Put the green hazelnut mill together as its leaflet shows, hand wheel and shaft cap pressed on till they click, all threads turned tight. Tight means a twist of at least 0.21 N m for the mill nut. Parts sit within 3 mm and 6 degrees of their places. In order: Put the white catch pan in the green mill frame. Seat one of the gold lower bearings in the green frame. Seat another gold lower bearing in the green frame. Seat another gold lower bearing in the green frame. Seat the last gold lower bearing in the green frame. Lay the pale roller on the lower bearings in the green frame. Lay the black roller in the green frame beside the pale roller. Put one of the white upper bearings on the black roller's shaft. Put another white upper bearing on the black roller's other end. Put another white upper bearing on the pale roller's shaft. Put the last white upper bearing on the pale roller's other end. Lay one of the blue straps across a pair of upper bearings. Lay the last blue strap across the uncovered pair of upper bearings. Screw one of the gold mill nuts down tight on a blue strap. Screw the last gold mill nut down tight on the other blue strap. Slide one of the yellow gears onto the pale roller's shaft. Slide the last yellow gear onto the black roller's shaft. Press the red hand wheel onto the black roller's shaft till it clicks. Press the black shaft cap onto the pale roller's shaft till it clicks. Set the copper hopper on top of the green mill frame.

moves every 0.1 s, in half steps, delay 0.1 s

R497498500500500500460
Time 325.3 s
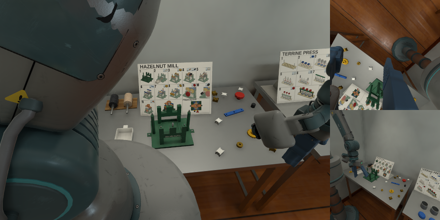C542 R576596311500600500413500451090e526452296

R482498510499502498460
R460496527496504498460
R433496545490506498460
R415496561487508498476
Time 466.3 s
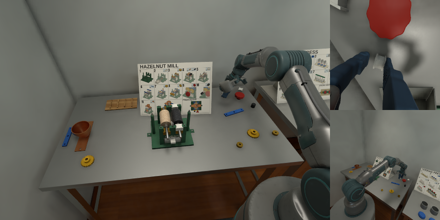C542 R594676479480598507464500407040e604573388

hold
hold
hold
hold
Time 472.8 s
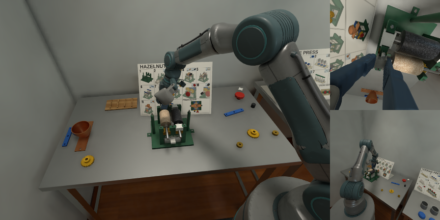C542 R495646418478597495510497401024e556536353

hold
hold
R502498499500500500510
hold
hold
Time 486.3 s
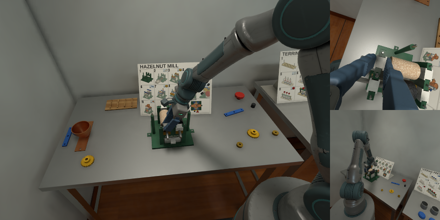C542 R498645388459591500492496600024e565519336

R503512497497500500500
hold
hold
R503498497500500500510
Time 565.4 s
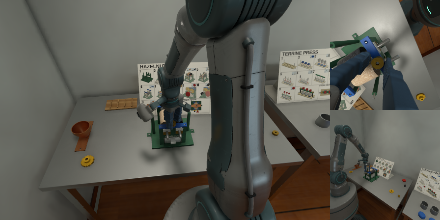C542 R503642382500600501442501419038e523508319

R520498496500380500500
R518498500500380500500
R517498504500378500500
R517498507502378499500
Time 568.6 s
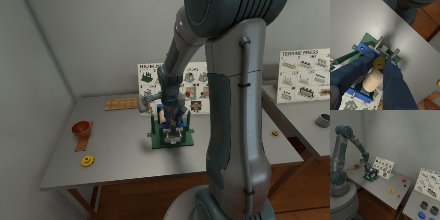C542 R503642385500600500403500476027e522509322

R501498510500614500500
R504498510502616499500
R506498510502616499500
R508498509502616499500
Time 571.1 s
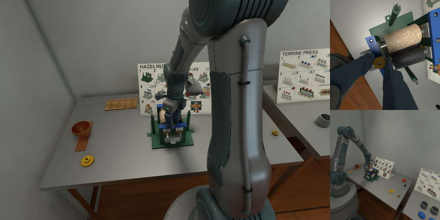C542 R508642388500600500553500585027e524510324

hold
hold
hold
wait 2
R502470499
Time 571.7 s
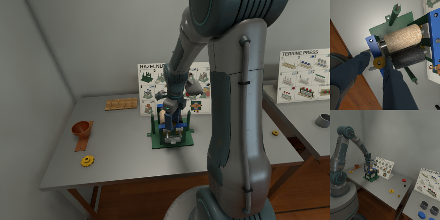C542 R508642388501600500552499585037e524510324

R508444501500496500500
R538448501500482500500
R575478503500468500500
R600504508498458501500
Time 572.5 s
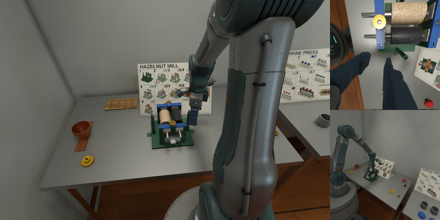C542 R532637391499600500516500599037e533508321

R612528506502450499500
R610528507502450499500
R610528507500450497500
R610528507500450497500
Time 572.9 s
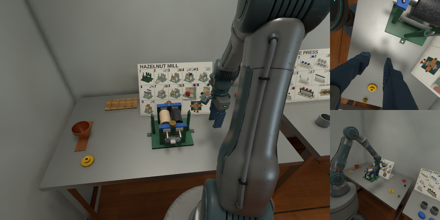C542 R558644393499600500476500597037e545513329

R610530507502450499500
R610530504502450499500
R612528506503450497500
R610528507502450496500
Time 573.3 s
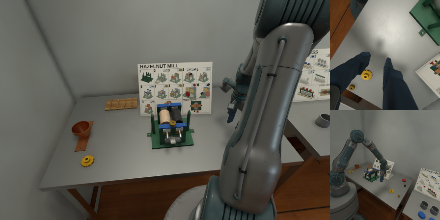C542 R578650394499600500447500585037e554517334

R609528508500450497500
R607528507500450497500
R609528506502450499500
R609528506502450499500
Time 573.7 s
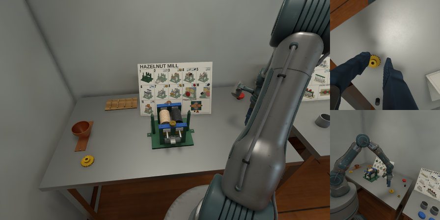C542 R601656396500600500420500560037e567524339

R607528507502452499500
R604526507500452497500
R597524505500454497500
R578518504502464499500
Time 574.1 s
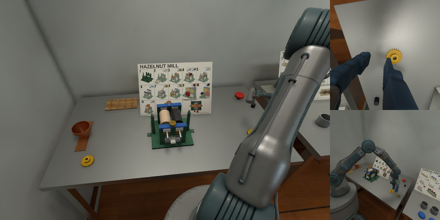C542 R627663398500600500403500524038e583537343

R554512503502476499500
R528504502500486497500
R510500499
hold
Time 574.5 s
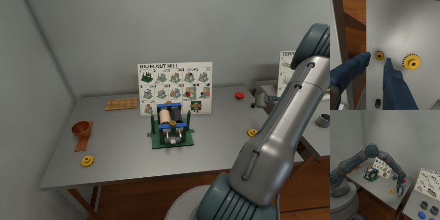C542 R637666399500600500400500508037e588541344

hold
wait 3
R496496498
hold
hold
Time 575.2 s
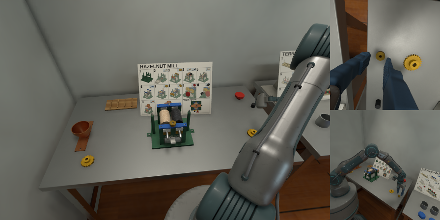C542 R637666399500600500400500508037e587541344

R497498497
hold
R497500497500500500506
R497522497501498502500
R497544497
R499552496
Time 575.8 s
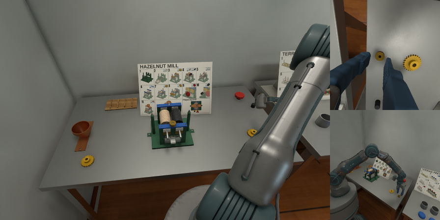C542 R637668399500600500400500508040e588542345

R500544497
R500524497
hold
R499496498
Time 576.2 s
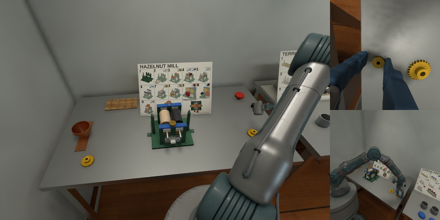C542 R637677399499600500400499507043e591547347

hold
R497498497500500500460
R499498498500500500460
R499496498502500499460
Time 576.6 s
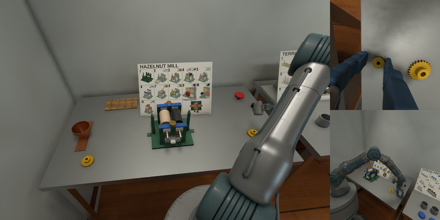C542 R637677399500600500400500507030e591547347

R499496498502500499470
R496494498500498500500
R483478499500490500500
R464462505500478500500
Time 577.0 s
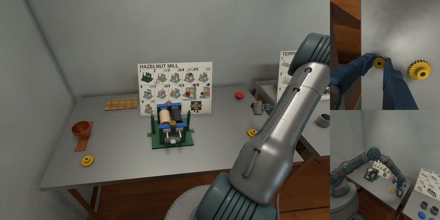C542 R636676399500600501400500505028e590546347

R431454510500456500500
R406458514500436500500
R394462516500428500500
R393462517500426500500
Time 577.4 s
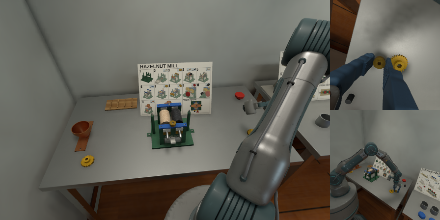C542 R619668402500600501406501465028e579536346

R393464517498426501500
R393462517500428503500
R393462517500428503500
R391462516498426501500
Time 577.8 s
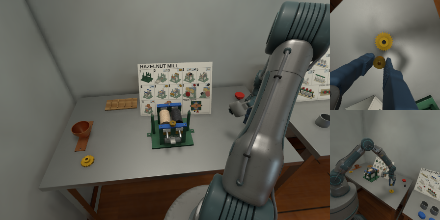C542 R597661406500600500438500422028e566529346

R391462516500426500500
R391462516501428502500
R393462517500428503500
R393464517498428501500
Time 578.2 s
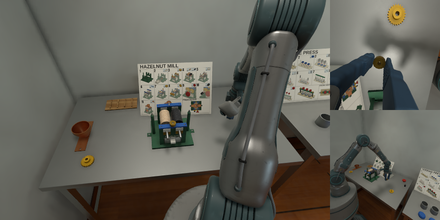C542 R577654409500600500480500402028e556524344

R391464519500426500500
R391464516501426502500
R391464516501426502500
R393464517500428503500
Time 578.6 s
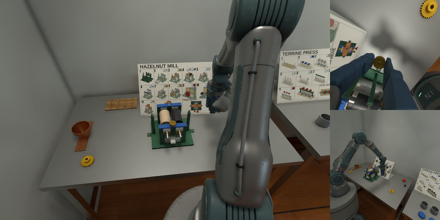C542 R554647413500600500533500406028e544520342

R391466519498428501500
R393466517500426500500
R393466517501426502500
R391468516501426502500
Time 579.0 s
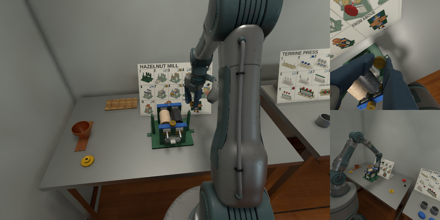C542 R529640417501600499581499442028e531519341

R393474517501428502500
R400482516501432502500
R423490512500446503500
R450498507500464503500
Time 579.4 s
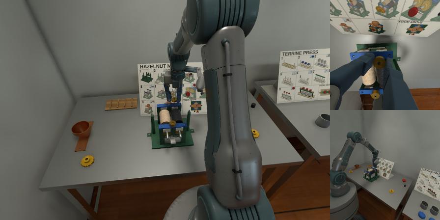C542 R510636420501600500598499482028e524519341

R477500501501484502500
R494498500501496502500
hold
hold
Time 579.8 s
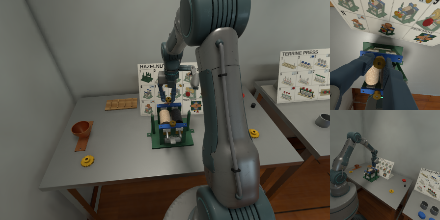C542 R506636421500600500600500493028e521521342

hold
hold
R503498497
R506498498
hold
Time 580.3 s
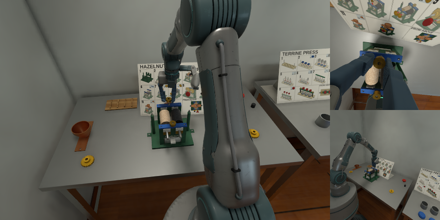C542 R506637421500600500600500493028e522521342

hold
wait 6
R500504500500496500500
R500512500502492499500
R503512500503492500500
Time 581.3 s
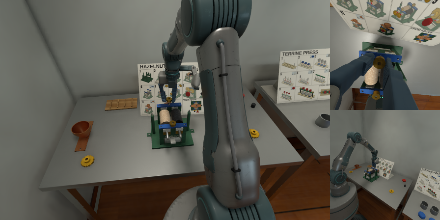C542 R506637421500600500600500495028e521521343

R504506499
R502500499
R497500500
R496500498
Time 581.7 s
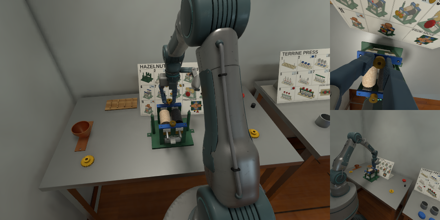C542 R506639421500600501600500497028e522521343

R496498495
R499496493
R502496493
R506498495
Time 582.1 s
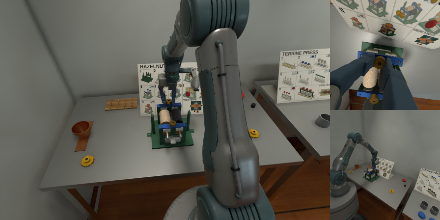C542 R506639421500600501600500497027e521521343

R506498498
R503498497
R502498499
R500502497
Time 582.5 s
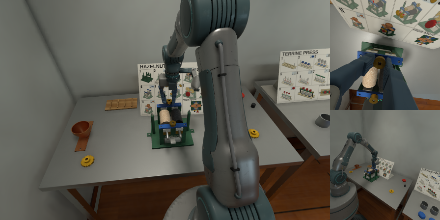C542 R506639421500600501600500497027e522521343

R500504497
R500504497
hold
hold
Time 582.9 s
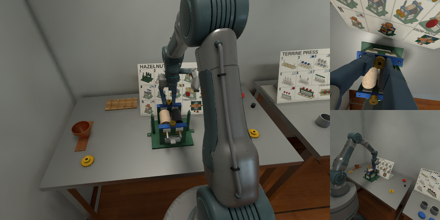C542 R506640421500600501600500497027e521522344

hold
R502500499
R502504499
R500504497
R502502496500506500500
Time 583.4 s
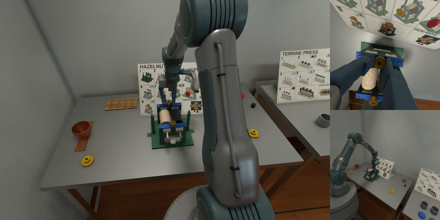C542 R506641421500600501600500497027e521522344

R502502493500536500500
R501502489500572500500
R498502486498598501500
R495502486498612501500
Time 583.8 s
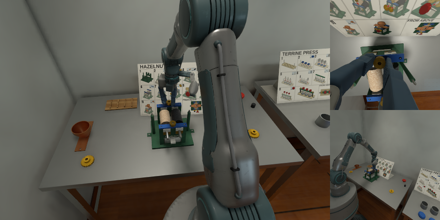C542 R506641420501600501593500464027e521522344

R492502485498618501500
R491502487498620501500
R489502491498620501500
R488502492500620500500
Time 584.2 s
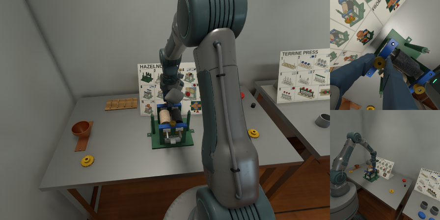C542 R504641418501600501535500406027e520521343

R488502495500620500500
R489502499501620502500
R489502502501620502500
R490502504501622502500
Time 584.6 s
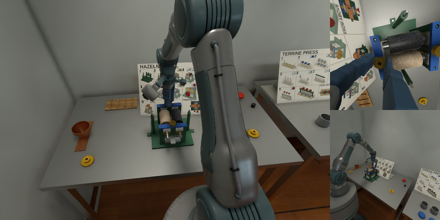C542 R500641419501600500443501418027e519522343

R492502507501622502500
R494502508501620502500
R498502510501620502500
R501502510500620500500
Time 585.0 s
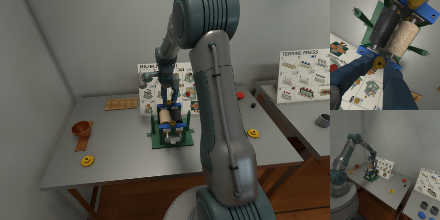C542 R499641421500600500402500480027e518523345

R504502510500620500500
R505502509502620499500
R509502508502620499500
R511502506502622499500
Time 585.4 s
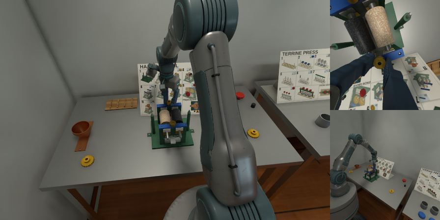C542 R500641424500600500421500561027e518524346

R514502504502622499500
R514502501500620500500
R514502498500620500500
R514502495500620497500
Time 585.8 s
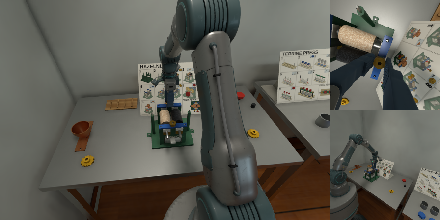C542 R503641425499600500495500600027e520524347

R515502492499620498500
R513502491499618498500
R511502488499608498500
R508502488499592498500
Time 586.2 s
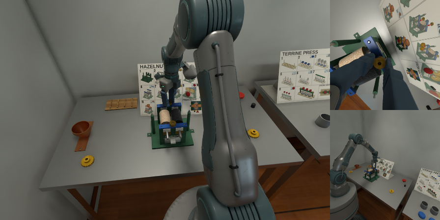C542 R505642424500600501572500570027e521524346

R503502492499556498500
R503502495499522498500
hold
hold
